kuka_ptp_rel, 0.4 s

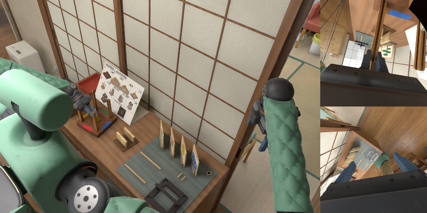R joints 112 74 -84 111 -74 112 -97, 618 -479 681, 0 0 -100, -67 -75 0, 110. L joints 28 93 -66 119 145 -38 78, 483 427 202, 14 -80 -59, 98 18 0, 17. Torso joints 849. Camera -52 -600 1392, 53 46 -71, 69 -73 4

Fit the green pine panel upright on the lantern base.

L: PTP_REL {A1 0.00, A2 -0.08, A3 0.03, A4 0.00, A5 -0.15, A6 0.07, A7 0.13}
L: GRIP(27.2)
